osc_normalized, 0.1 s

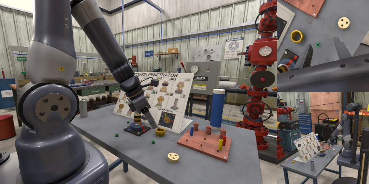R 364 -107 113, 34 -35 -87, -72 -70 0, 52. Base. Camera -39 -364 319, 76 62 -18, 63 -78 -1

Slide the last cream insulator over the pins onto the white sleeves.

[-0.010, -0.105, -0.053, -0.024, -0.021, -0.039, 0.06, 0.000, 0.000, 0.000]
